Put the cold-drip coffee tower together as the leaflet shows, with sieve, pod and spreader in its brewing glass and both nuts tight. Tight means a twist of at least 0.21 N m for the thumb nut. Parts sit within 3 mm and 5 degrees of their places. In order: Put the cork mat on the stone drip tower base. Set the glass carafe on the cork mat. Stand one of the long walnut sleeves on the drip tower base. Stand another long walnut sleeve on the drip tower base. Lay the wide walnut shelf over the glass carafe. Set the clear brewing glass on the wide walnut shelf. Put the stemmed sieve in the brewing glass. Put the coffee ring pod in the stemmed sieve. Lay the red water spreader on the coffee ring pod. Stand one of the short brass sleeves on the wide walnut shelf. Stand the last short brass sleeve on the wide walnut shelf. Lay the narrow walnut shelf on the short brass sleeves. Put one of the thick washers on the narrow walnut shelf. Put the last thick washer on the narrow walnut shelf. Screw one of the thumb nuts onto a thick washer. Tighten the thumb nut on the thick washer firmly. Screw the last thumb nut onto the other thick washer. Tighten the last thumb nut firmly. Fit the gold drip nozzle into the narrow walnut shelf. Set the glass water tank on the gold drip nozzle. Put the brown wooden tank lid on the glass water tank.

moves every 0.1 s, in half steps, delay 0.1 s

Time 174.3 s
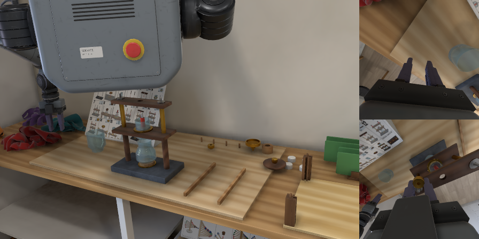C519 R449569558500600500567500426027e508453539 L360618589500600499600500501036e337506533

R456484475500432500500
R467488482500448500500
R479492487500466500500
R490496494500482500500
hold
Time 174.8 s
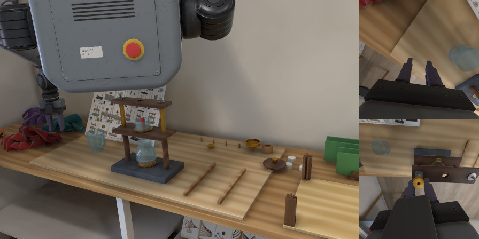C519 R439565552500600500596500472027e499449533 L360618589499600499600501501036e337506533

hold
hold
R502514496
R503528494
R501534495e498524520
R501530497e503530526
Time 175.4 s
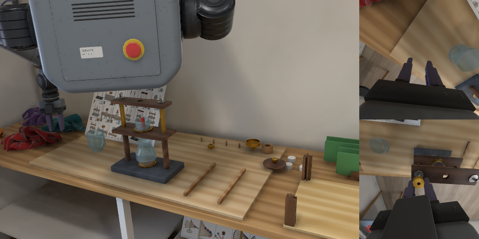C519 R439568552500600500597500475027e498450534 L360618589500600499600500501036e337506533

R500520500e502522520
R500512500e499510510
R500506500e499504503
hold
hold
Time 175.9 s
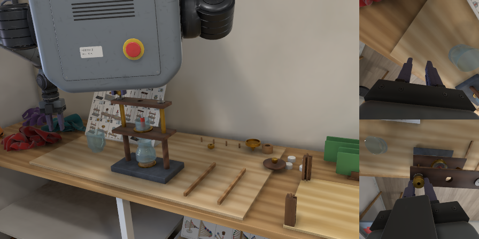C519 R439573551500600500597500475027e498455538 L360618589500600500600500501036e337506533

hold
R500504500
R500508500
R500508500
R500506500
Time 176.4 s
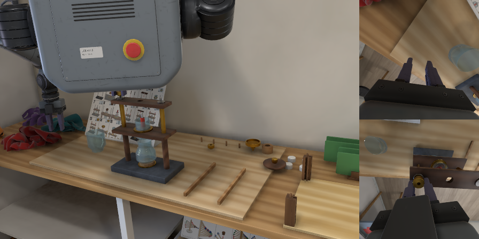C519 R439574551500600500597500475027e497456538 L360618589500600499600500501036e337506533

hold
hold
R497504502500546500500
R495504503500592500500
R494504506500608500500
R496504505500610500500
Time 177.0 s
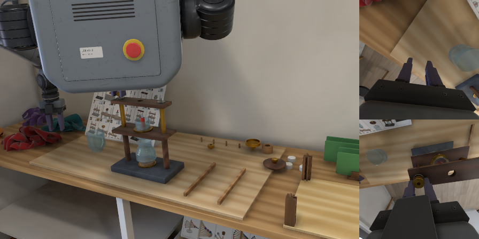C519 R438575551500600500583500444027e499459541 L360618589500600499600500501036e337506533

R497504506501610502500e513528523
R498504508501610502500
R500504507500610500500
R501504506500610500500
R502504508501610502500
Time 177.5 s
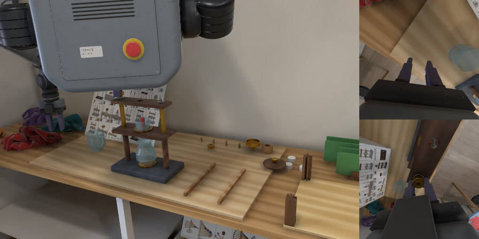C519 R438575553500600500494500400027e502467547 L360618589500600499600500501036e337506533

R504504507500610500500e516530516
R505504504500610500500e515528514
R506504503500610500500
R506504503500610500500
R507504500500610500500
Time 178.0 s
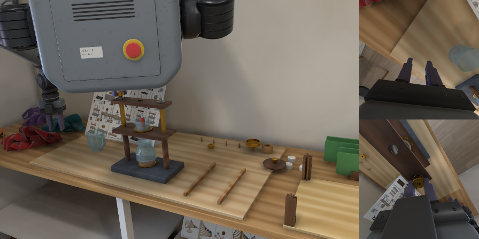C519 R439575555500600500416500445027e507475551 L360618589500600500600500501036e337506533

R506504499500610500500e513526511
R508504498500610500500e508504502
R507504496500610500500e508502502
R506504494500608500500e505502501
R503504494500608500500e505502501
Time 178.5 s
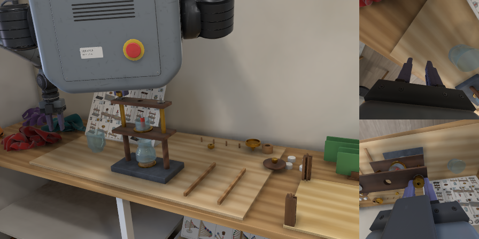C519 R441575555500600500411500545027e510480553 L360618589500600500600500501036e337506533

R503504494500610500500e504506502
R502504492500610500500e503500501
R500504493500610500500e500500500
R498504492500610500500e497496499
R498504492500610500500e497506502
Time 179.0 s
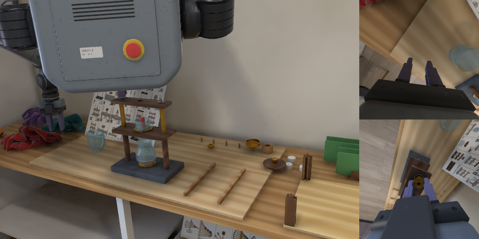C519 R442575553500600500503500600027e511480553 L360618589500600500600500501036e337506533

R496504493500610500500e501520506
R494504494500602500500e498504501
R496504498500564500500e494492497
R499504498
R500504500500504500500
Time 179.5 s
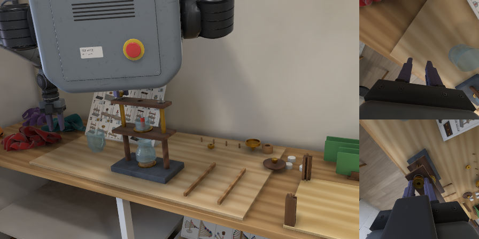C519 R441575552500600500578500562027e510480553 L360618589500600499600500501036e337506533

hold
R500500500
hold
hold
hold
R500500500500500500510
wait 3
R500500500500496500500
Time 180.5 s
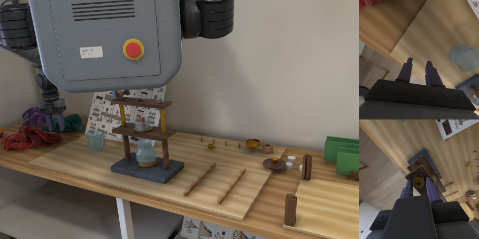C519 R441575552500600500581500559037e510480553 L360618589500600499600500501036e337506533

R501502502500462500500
R503504505500418500500
R504502507500396500500e497474490
R503500505500390500500e495466487
R501500506500390500500
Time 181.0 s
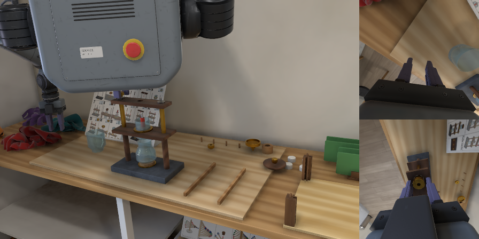C519 R441575552500600500550500587037e509477552 L360618589500600499600500501036e337506533

R500500507500390500500
R498500508500390500500e489470485
R497500506500390500500
R496500505500390500500e483470482
R494500506501390502500
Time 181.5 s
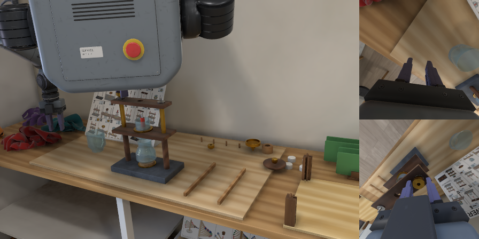C519 R441575554500600500441500581037e506469548 L360618589500600499600500501036e337506533

R493500504500390500500e481470479
R494500501500390500500e477470476
R493498500500390500500
R493498500500390500500
R494500497500390500500e487488489
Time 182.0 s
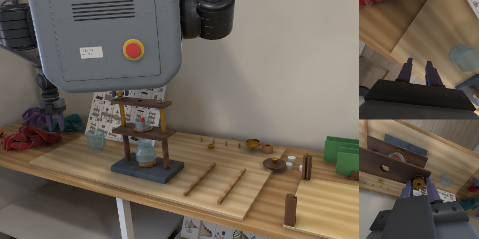C519 R439575555500600500401500488037e500461543 L360618589500600499600500501036e337506533

R494500497501390502500e494496497
R495500496501390502500e496498498
R497500495500390500500e500502500
R498500492500390500500e496500498
R499500494500390500500e499498498
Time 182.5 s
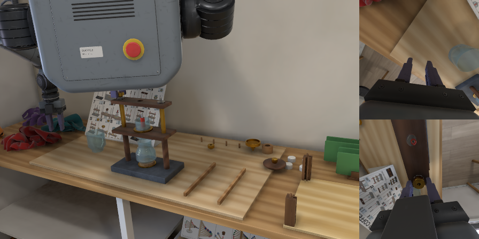C519 R438575554500600500462500407037e498459541 L360618589500600499600500501036e337506533

R500500493500390500500e500498500
R503500494500390500500e501496497
R503500494500390500500e504498500
R503500494500390500500
R504500495500390500500e503496498
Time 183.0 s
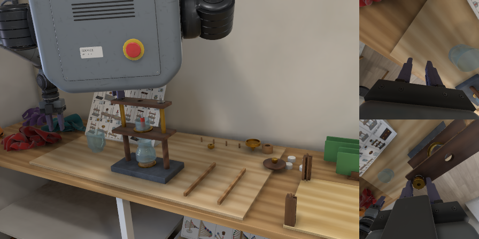C519 R438575552500600500562500421037e498458540 L360618589500600499600500501036e337506533

R508500498500392500485
R506500499500426500500
R502500499500472500500
hold
hold
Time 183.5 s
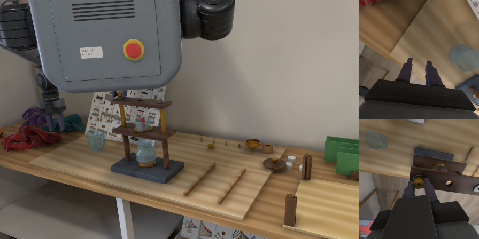C519 R439575551500600500599500484028e497456538 L360618589500600499600500501036e337506533

hold
R500500500500504500493
R498500501500538500500
R495500503500582500500
R493500504500604500500
R494500506500610500500
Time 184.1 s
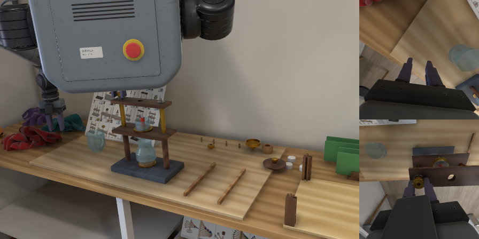C519 R439575551500600500589500455027e498459540 L360618589500600499600500501036e337506533

R497500506500610500500
R497500506500610500500
R498500508500610500500
R500500507498612501500
R501500506500612500500e514528517
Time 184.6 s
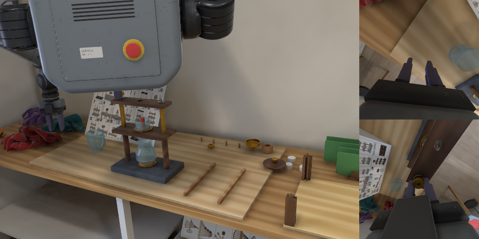C519 R438575553500600500505500400027e502468547 L360618589500600499600500501036e337506533

R504502507500610500500
R504502507498610501500
R505500504500610500500e515526514
R506500503500610500500
R506502503500610500500
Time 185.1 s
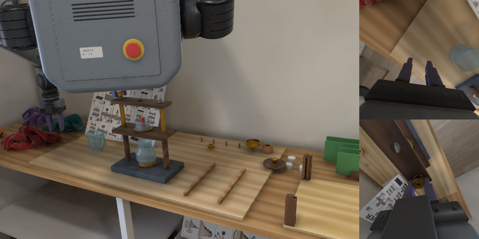C519 R439575555500600500415500447027e506476551 L360618589500600499600500501036e337506533

R507502500500610500500e513528511
R506502499500610500504e511504503
R507502496500610500500e507500500
R507502496500610500500e506494499
R506502494500610500500e505500501
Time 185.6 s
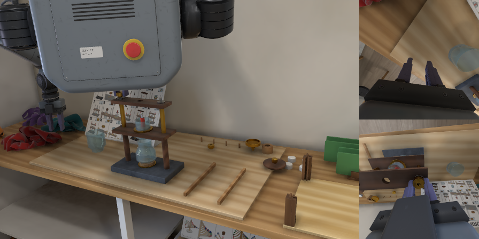C519 R441575555500600500412500547027e510480553 L360618589500600500600500501036e337506533

R503502494500610500500e505500501
R503502494500612500500e503500501
R500502493500612500500e503502501
R500502493500610500500e500500500
R498502492500610500500e501504502
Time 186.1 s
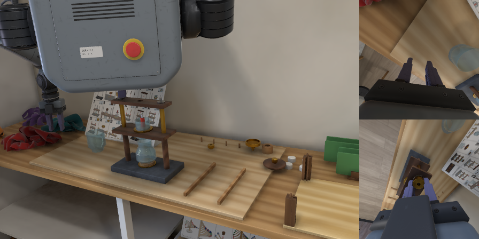C519 R442575553500600500498500600027e511480554 L360618589500600499600500501036e337506533

R496502493500612500500e497498499
R496502493500608500500e496502500
R495502496500572500500
R499500498500528500500
hold
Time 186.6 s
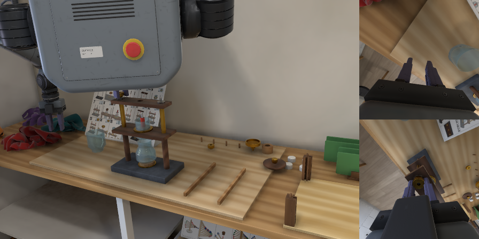C519 R441576552500600500580500561027e510481554 L360618589500600500600500501036e337506533

hold
R500500500500500500510
hold
hold
hold
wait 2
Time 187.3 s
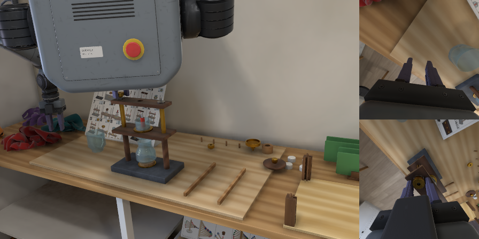C519 R441576552500600500581500558037e510481554 L360618589500600499600500501036e337506533

R500500500500496500500
R501500502500462500500
R505500504500418500500
R503500505500394500500e498470489
R504500507500390500500
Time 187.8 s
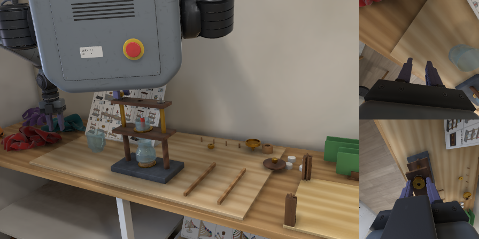C519 R441576552500600500559500580037e510479553 L360618589500600499600500501036e337506533

R502500508500390500500
R500500507500390500500e489468485
R497500506500390500500
R497500506500390500500
R495500507500390500500e484470484
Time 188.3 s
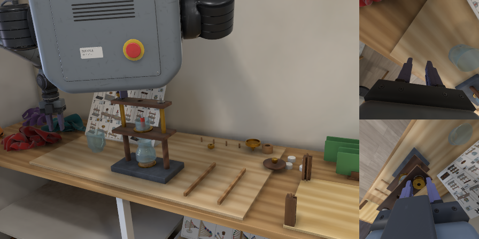C519 R441576554500600500450500587037e507471550 L360618589500600499600500501036e337506533

R496500505500390500500e479466480
R492498502501390502500
R494498501501390502500
R494500501500390500500e477472476
R493500500500390500500
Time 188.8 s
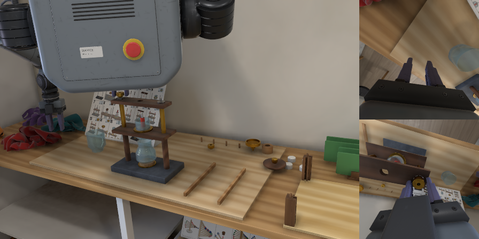C519 R440576555500600500400500499037e502463545 L360618589500600499600500501036e337506533

R492500498500390500500e485486486
R495500496500390500500e491492492
R495500496501390502500e496498498
R497500495501390502500e502502503
R498500492500390500500e497498499
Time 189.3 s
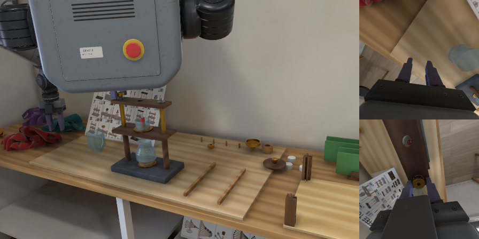C519 R438576554499600500452500412037e498459541 L360618589500600499600500501036e337506533

R498500492500390500500e497500499
R500500493500390500500e498498497
R503500494500390500500e501496497
R504500495500390500500e503498501 L500500500
R504500495501390502500e503496498
